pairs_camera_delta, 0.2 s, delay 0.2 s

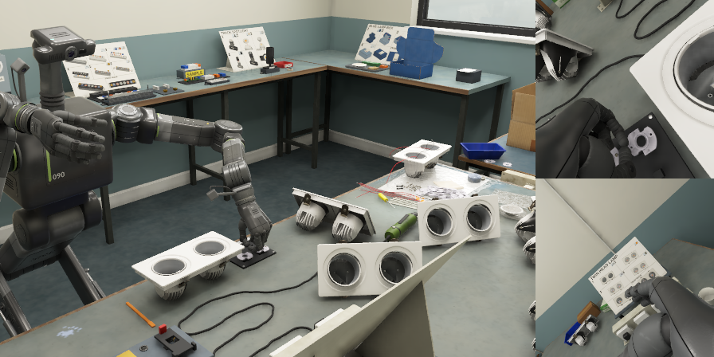R -339 -94 1118, 95 12 28, 22 40 -89, 96, tips 15 -12 123, 21 106 124, 4 106 125, -13 107 122, -28 104 102. L -51 205 1591, -12 87 48, -68 -43 59, 0, tips 17 -37 106, 19 -52 108, 7 -43 68, -10 -41 60, -21 -40 55. Base. Camera 1572, 1 -93 -37

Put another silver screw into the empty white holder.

R: position x=+0 y=+0 z=+0 rotation rx=+0.0 ry=+0.0 rz=-0.1 | L: position x=+0 y=+7 z=+3 rotation rx=-0.1 ry=+0.0 rz=-0.1 thumb thumb_x=+0 thumb_y=-2 thumb_z=-1 index index_x=+0 index_y=+2 index_z=-1 middle middle_x=+0 middle_y=+0 middle_z=+0 ring ring_x=+0 ring_y=+1 ring_z=+0 little little_x=+1 little_y=+0 little_z=+0 | base forward=+0 left=+0 turn_left=+0.0
